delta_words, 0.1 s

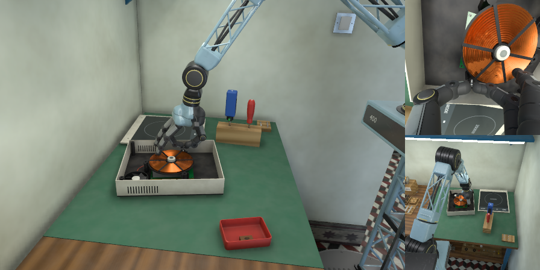R -52 491 925, -14 99 5, -96 -12 -24, 1, tips 0 -15 159, 30 94 176, 0 9 160, -30 95 176. Base. Camera 557, 2 43 90, 100 -4 0

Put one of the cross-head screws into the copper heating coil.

R left 2 up 1 close 1t500508494m500490494r500500500 B500500500
